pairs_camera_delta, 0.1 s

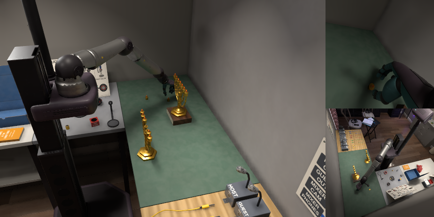R 39 -113 1803, -1 81 58, 72 -40 57, 36, tips 15 21 124, 24 72 125, 6 72 125, -10 40 66, -21 39 60. Base. Camera 1024, 0 -82 -58

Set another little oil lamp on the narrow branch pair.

position x=+0 y=+2 z=+1 grip=-1 thumb thumb_x=+0 thumb_y=-1 thumb_z=+0 ring ring_x=+0 ring_y=+0 ring_z=+0 little little_x=+0 little_y=+0 little_z=+0
